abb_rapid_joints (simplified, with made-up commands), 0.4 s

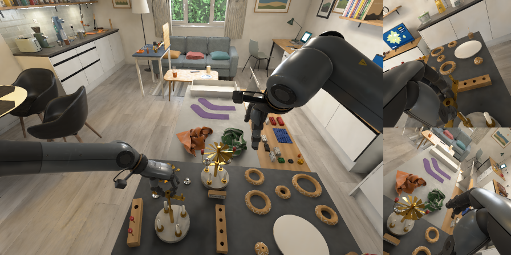R joints 66 57 -36 110 -121 96 -126, 539 -91 484, 0 0 -100, 100 0 0, 96, tips 17 -13 122, 29 106 123, 6 107 125, -18 107 121. L joints 61 86 -82 126 112 -29 -30, 446 157 247, -13 -15 -98, -42 90 -9, 12, tips 17 -34 123, 25 -63 124, 6 -61 125, -14 -43 56. Torso joints 844. Base. Camera 136 15 791, 78 14 -62, 17 -98 0
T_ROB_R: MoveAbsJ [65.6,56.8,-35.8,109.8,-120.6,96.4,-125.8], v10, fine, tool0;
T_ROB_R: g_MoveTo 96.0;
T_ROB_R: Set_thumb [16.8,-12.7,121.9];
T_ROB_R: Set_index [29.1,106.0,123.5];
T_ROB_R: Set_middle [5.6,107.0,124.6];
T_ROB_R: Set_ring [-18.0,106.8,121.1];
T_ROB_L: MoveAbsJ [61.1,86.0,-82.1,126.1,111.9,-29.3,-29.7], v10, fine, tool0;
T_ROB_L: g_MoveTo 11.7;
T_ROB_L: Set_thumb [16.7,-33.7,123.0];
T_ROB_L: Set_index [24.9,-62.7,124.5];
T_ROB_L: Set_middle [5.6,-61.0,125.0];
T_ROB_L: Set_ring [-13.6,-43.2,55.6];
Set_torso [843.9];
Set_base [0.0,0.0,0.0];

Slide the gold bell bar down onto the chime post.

T_ROB_R: MoveAbsJ [65.8,56.8,-35.7,109.6,-120.4,96.5,-126.0], v10, fine, tool0;
T_ROB_L: MoveAbsJ [62.6,85.5,-85.9,126.0,109.7,-26.3,-27.5], v40, fine, tool0;
T_ROB_L: g_MoveTo 0.0;
T_ROB_L: Set_thumb [18.3,-55.5,114.7];
T_ROB_L: Set_index [24.0,-49.4,119.8];
T_ROB_L: Set_middle [5.6,-47.1,118.1];
T_ROB_L: Set_ring [-13.5,-43.2,55.6];
Set_torso [842.2];
